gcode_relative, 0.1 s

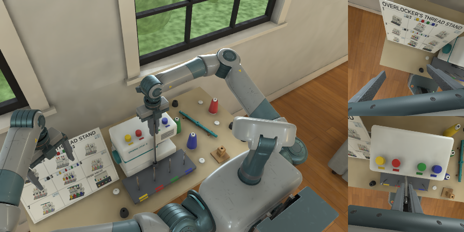R 514 63 318, 0 0 -100, 0 -100 0, 11. L 483 480 398, 0 0 -100, 41 -91 0, 128. Base. Camera -146 424 1204, 56 -40 -72, -56 -83 3

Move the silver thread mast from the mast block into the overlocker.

T1 G91 G1 X-0.3 Y0.0 Z-1.0 A0.0 B0.0 C0.0 S0.5
